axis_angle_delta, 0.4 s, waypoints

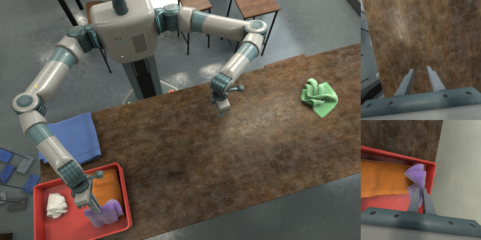R 872 -329 159, 48 0 -88, 88 0 48, 10. L 584 332 191, 0 9 -100, 100 0 0, 44. Base. Camera 1032 47 1238, -40 8 -91, 27 96 -4

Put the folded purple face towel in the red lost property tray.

right position: -8.1 0.0 -6.4; rotation: 0.26 0.97 0.00 1.5; gripper: 0.7
left position: 0.1 0.0 0.0; rotation: -0.96 0.24 -0.14 0.1
base: 0.0 0.0 0.0
